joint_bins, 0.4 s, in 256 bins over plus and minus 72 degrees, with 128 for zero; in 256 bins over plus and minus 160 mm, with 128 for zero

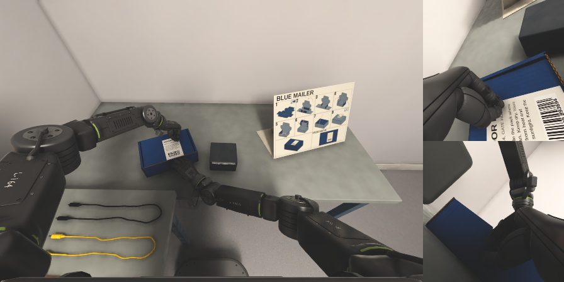R joints 36 9 -87 64 -107 -32 151, 496 156 49, 54 62 -56, 37 43 83, 13, tips 13 27 104, 18 52 106, 3 53 105, -11 53 102, -23 54 92. L joints 75 32 -102 58 113 -39 -33, 624 164 91, -11 -1 -99, -67 74 7, 0, tips 11 -35 102, 18 -41 105, 3 -40 104, -11 -42 102, -23 -44 92. Torso joints 802. Base. Head 0 50. Camera 130 1 668, 64 0 -77, 0 -100 0

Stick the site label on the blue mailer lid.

128 128 128 128 128 128 128 41 128 128 128 128 128 128 128 128 128 128 128 128 128 128 128 143 134 103 159 101 148 168 0 128 128 128 128 128 128 128 129 128 128 128 128 128 128 128 127 128 128 128 128 128
